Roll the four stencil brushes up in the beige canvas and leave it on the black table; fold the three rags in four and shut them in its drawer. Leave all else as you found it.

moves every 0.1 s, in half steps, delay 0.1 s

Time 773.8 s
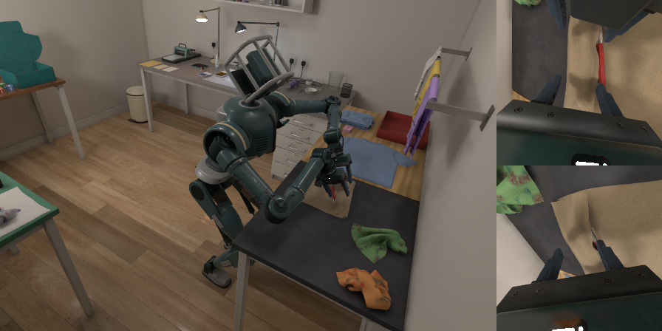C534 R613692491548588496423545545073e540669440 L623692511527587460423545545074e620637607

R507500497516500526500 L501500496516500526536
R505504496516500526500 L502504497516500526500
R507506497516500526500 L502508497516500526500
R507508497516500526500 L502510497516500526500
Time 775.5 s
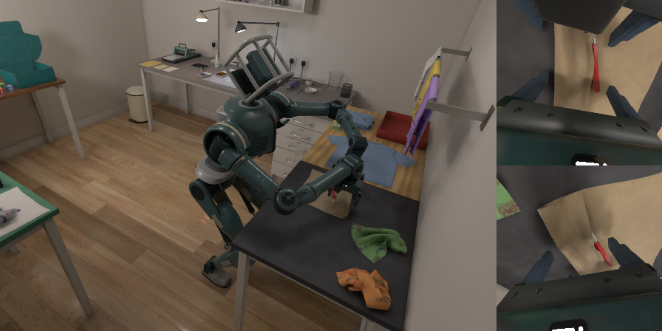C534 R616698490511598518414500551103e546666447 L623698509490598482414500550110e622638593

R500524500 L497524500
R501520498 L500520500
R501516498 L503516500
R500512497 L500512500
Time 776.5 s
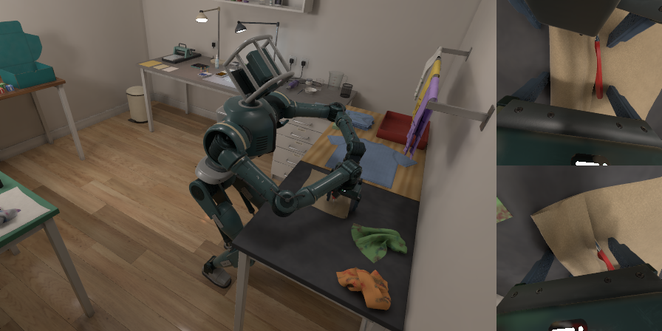C534 R616704489511598518414500551103e545669447 L623703509490598482414500550110e622640593

R500500500498500499492 L507498493499502502486
R501500498 L511498491
R502500497500500500486 L516500492500500500494
R504500498 L516500492
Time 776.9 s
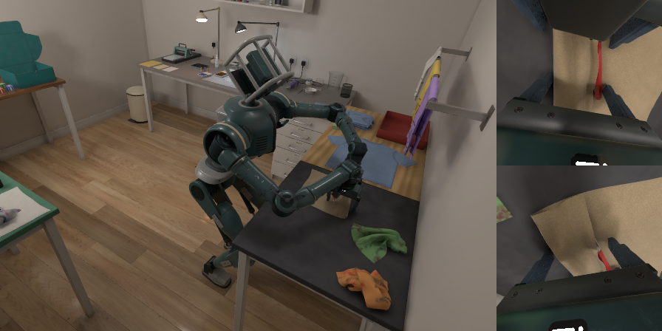C534 R616704489511598518414501551095e545668447 L625703508489598482414500551089e622641592

R504498498500500500486 L516500492498500499492
R506498499 L516500494
R507500497500500500492 L516500494500500500492
R508500496 L514500495
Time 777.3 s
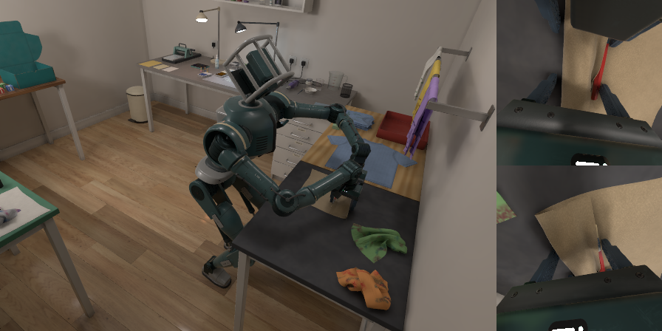C534 R617704489511598518414500551077e546668447 L628703507489598482414500551077e622641590

R509500494500500500492 L511500495500500500492
R508500496 L510500497
R508500496500500500492 L510500497500500500492
R508500496 L510500497
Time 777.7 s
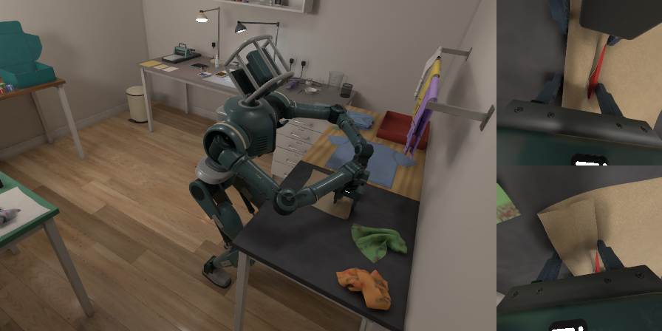C534 R619704488511598518414500551057e547667448 L631703506489598482414500551057e622641589

R508500496500500500493 L508500499500500500493
R506500495 L507500497
R506500495500500500494 L506500495500500500494
R508500496 L506500495
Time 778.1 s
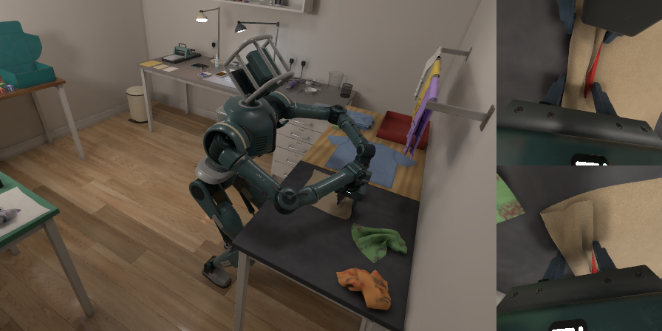C534 R621704486511598518414500551044e547666448 L633703505489598482414500551044e622641588

R507500497500500500495 L507500497500500500494
R505500496 L505500496
R505500496 L504500498
hold
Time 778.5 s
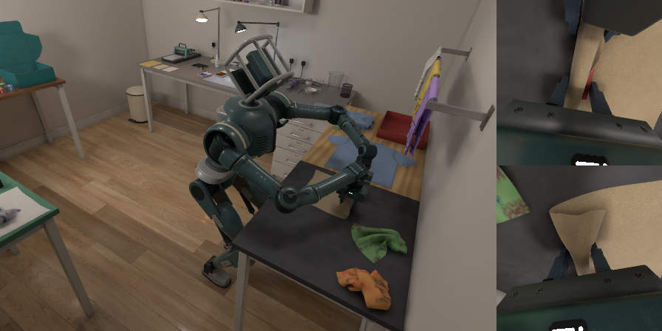C534 R622704486510598518414500551039e548666449 L634703504489598482414500551039e622641587

hold
L501500498
hold
hold
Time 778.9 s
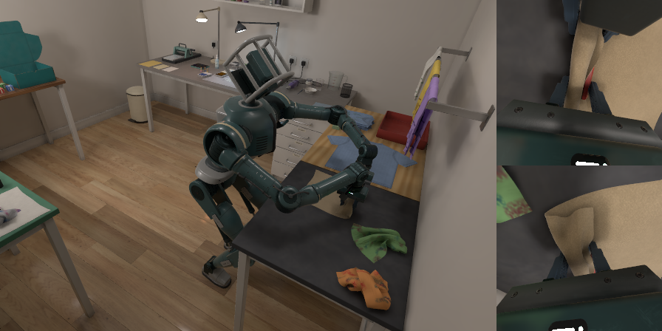C534 R622704486511598518414500551039e548665449 L634703504489598482414500551039e622641587

hold
R500500500500500500508 L502502501501498498508
hold
hold
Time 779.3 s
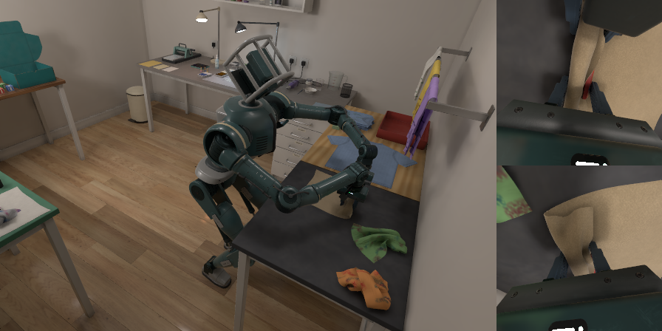C534 R622704486511598518414500551047e548665449 L634703504490598482414500550047e622641587

R500498500500500500503 L500498500500500500503
R500492497 L500490503e500488503
R498480496 L502480504
R496466495 L503468507
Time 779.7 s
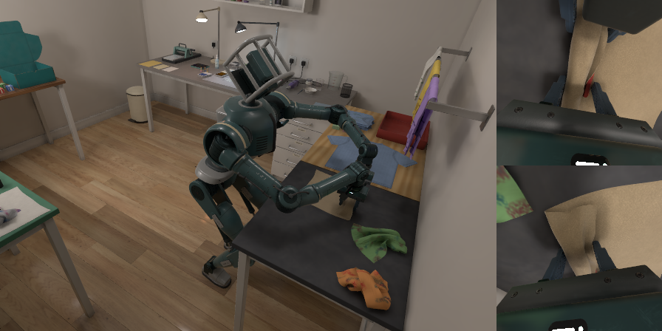C534 R622702485511598518414500551050e548664449 L634701505490598482414500550050e622639587

R494458495 L501460508
R495472496 L501470506
hold
hold
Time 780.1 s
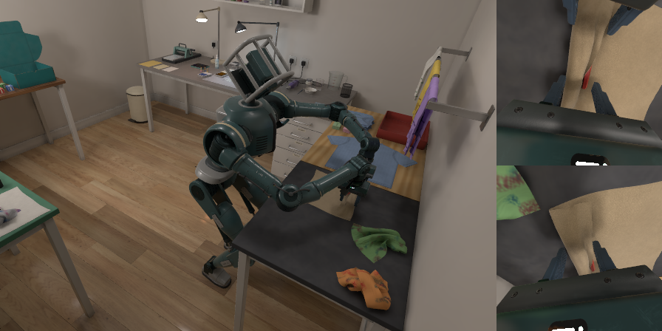C534 R621696485511598518414500551050e548662447 L635695506490598482414500550050e622637588

hold
R488486506499500502500 L490488510503500500500
R479476512496500502500 L483478520504500498500
R484480508e501476486 L488482516
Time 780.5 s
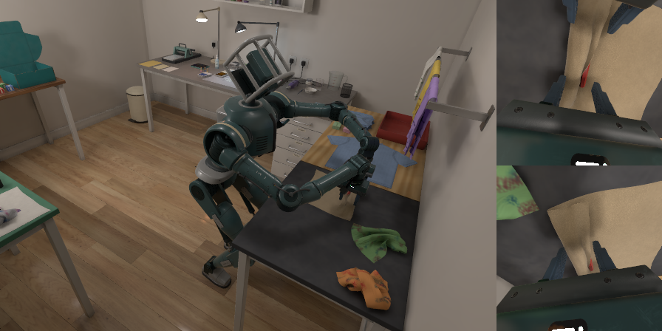C534 R619693486510598516414500551050e548661447 L633693508491598484414500550050e622636590

Re499454474
Re498440472
Re499438477
R502498501e500434483
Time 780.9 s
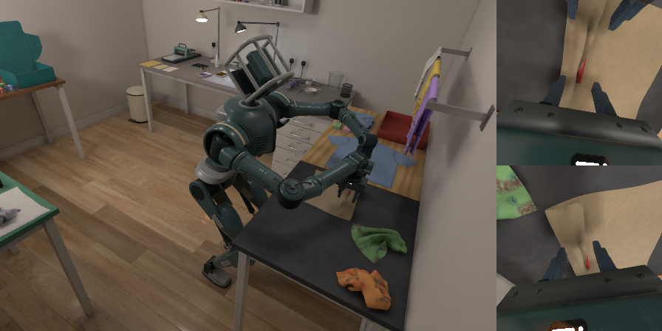C534 R618693486510598516414500551050e548650442 L632692509491598484414500550050e622636591

Re501434488
Re499438492 Le500494500
Re500438497 Le498490499
Re502438504
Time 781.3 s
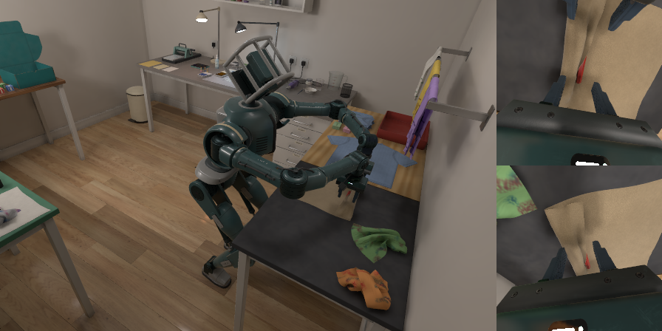C534 R618693486509598516414500551050e548636440 L632692509491598484414500550050e622635591

Re501440508
R500498503e501438513
Re500436520
Re501440523
